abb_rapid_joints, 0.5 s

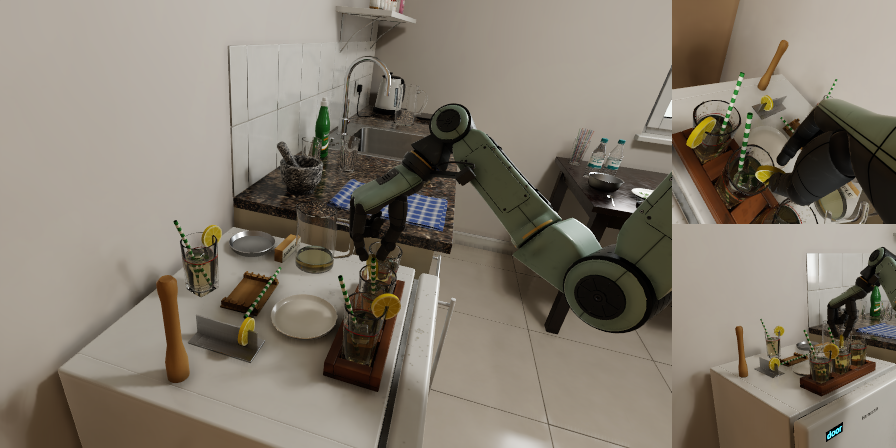R joints 39 7 111 36 -102 -50, 490 -173 156, -3 7 -100, 91 42 0, 3, tips 19 40 149, 21 73 150, 8 51 86, -13 48 78. Torso joints 787. Camera 407 459 527, 22 -87 -45, -95 -29 9
MoveAbsJ [39.5,7.3,111.4,35.6,-101.8,-50.2], vmax, fine, tool0;
g_MoveTo 3.0;
Set_thumb [19.4,39.6,148.8];
Set_index [21.4,72.8,150.4];
Set_middle [8.5,50.6,85.9];
Set_ring [-13.4,48.4,78.1];
Set_torso [787.2];

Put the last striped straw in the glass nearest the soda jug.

MoveAbsJ [29.1,10.4,111.1,23.2,-96.7,-42.0], vmax, fine, tool0;
g_MoveTo 3.1;
Set_thumb [19.9,39.6,148.9];
Set_index [21.5,73.1,150.6];
Set_middle [8.3,52.1,88.9];
Set_ring [-13.4,48.5,79.5];
